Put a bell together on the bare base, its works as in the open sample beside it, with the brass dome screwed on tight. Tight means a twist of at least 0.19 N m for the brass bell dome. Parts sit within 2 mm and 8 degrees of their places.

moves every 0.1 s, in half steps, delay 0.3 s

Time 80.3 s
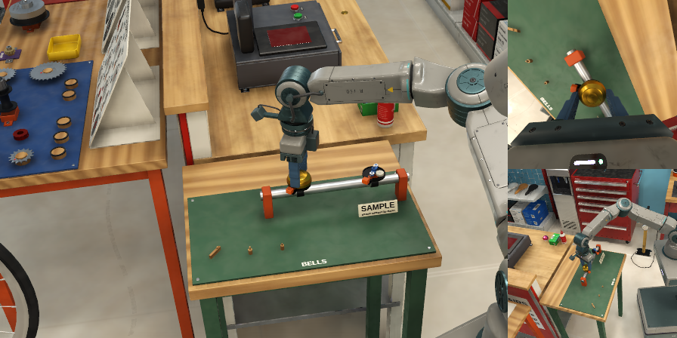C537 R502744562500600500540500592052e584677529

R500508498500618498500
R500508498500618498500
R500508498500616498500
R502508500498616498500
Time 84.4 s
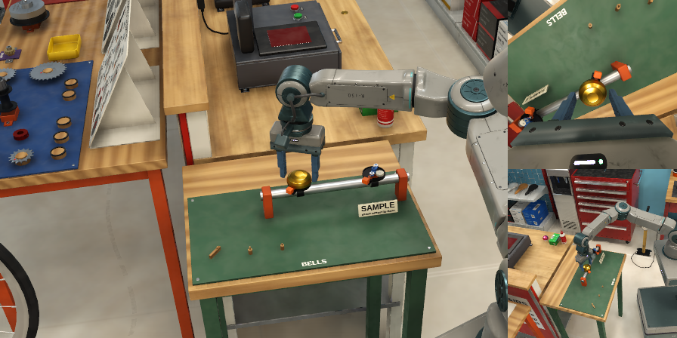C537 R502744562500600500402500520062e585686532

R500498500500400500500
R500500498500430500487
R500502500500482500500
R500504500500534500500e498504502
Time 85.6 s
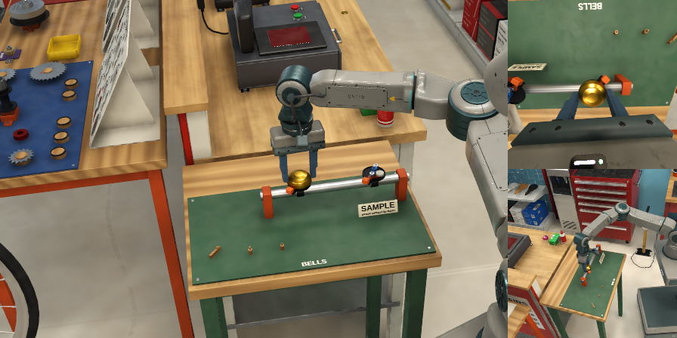C537 R502744562500600500400500494052e585687532

R500508500500626500500
R500508500500626500500e498482494
R502508500498628500500e498482494
R502508500498628498500e494482494
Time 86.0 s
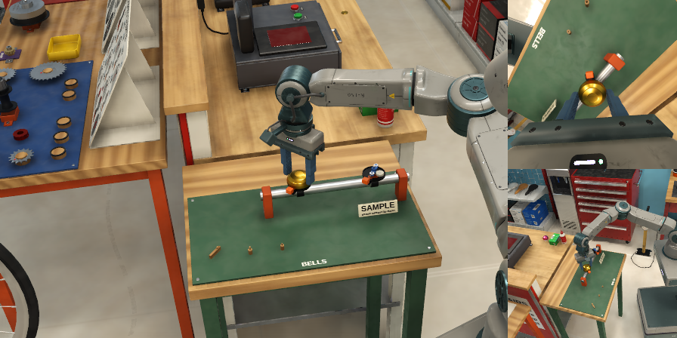C537 R502744562500600500431499572052e585684531

R502508500498628498500e492478492
R502508500500626498500e490478491
R500508500500626498500
R500508500500628498500
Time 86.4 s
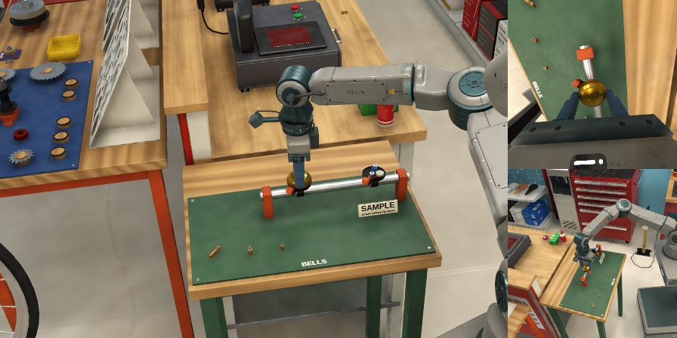C537 R502744562499600500510500600052e584679529

R502508500500628498500
R502508500500628500500
R502508500500628498500e489478487
R500508500498628498500e487480487
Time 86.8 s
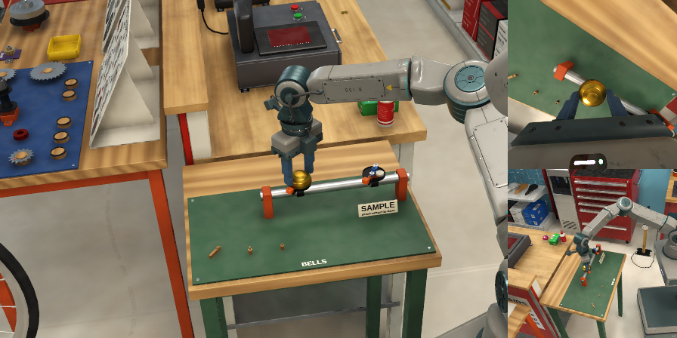C537 R502744562500600500582500557052e582674527

R500508500498626498500e485480487
R500508500500626498500e483476485
R500508500500628498500
R500508500498624498500
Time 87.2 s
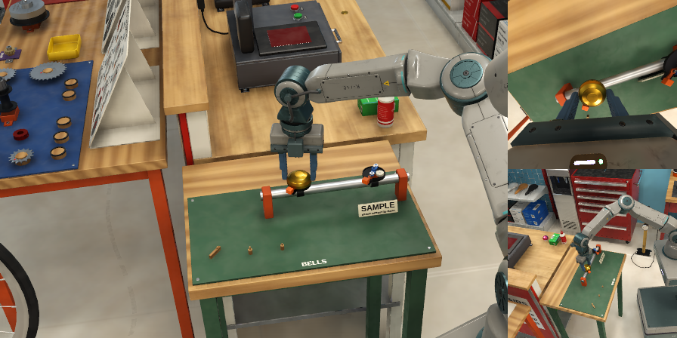C537 R502744562500600500597500474052e580669524

R500508500498604500500
R500508500500578498500
R500508500500544498500
hold
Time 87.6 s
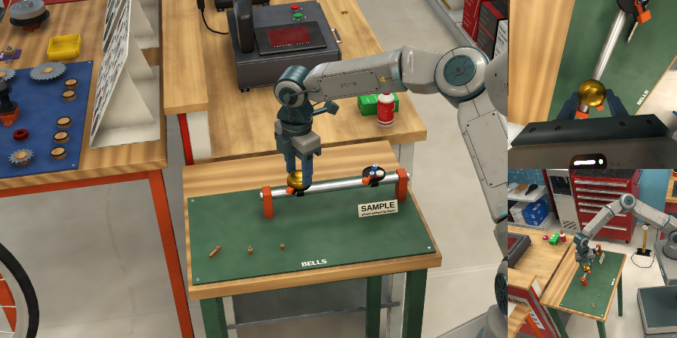C537 R502744562500600500544500410052e577663521

hold
hold
R500504500500478500510
R500500500500450502509
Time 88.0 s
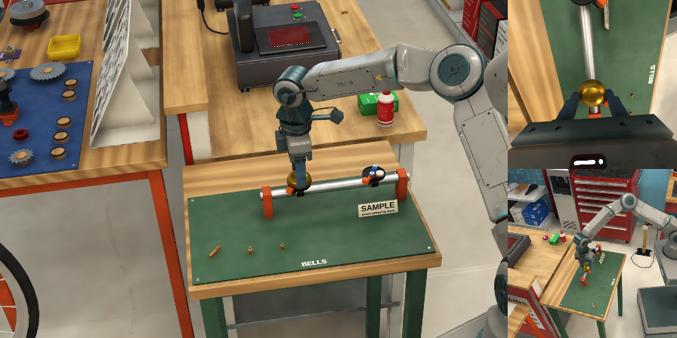C537 R502744562501600500511500401052e575661519

R502496500500416502500
R502496500500392500500e519526519
R500500500500378500500
R500500500500376500500
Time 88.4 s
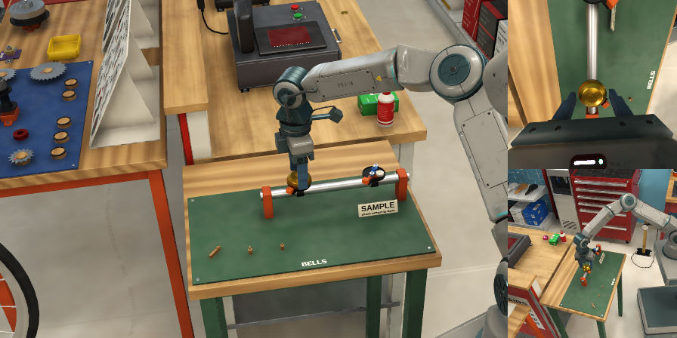C537 R502744562500600500526500403061e576662520

R500498500500376500500
R500500500500376500500
R500502500500376500500
R500502500500376502500e515532517
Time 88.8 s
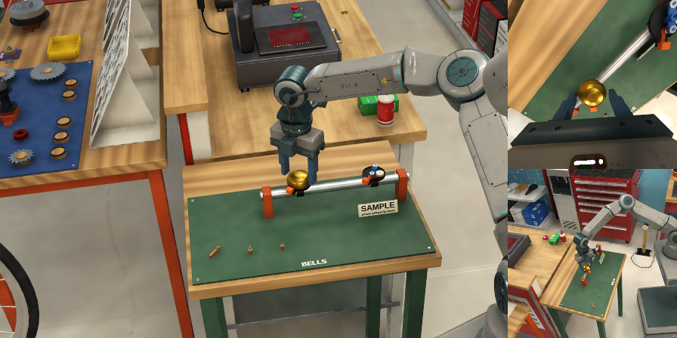C537 R502744562500600500587500451061e579667523

R500498500500374502500
R500500500500374500500
R500500500500376500500
R500500500500376500500e507528512
